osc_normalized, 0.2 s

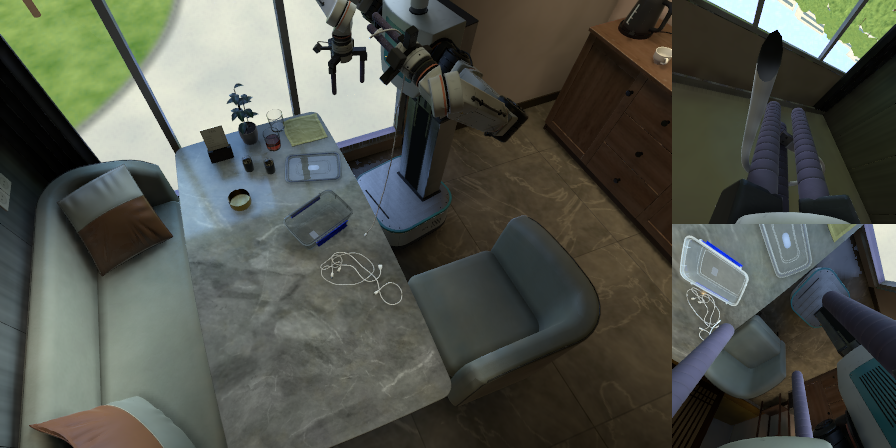R 428 79 1286, 0 0 -100, 0 -100 0, 116. L 513 390 1681, 11 -96 24, 77 -7 -64, 17. Camera 1035 1133 2218, -25 -49 -84, -86 51 -5

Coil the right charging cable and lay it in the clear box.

[0.000, 0.000, 0.000, 0.000, 0.000, 0.000, -1.00, -0.001, 0.008, -0.036, -0.053, 0.510, -0.125, 0.81]
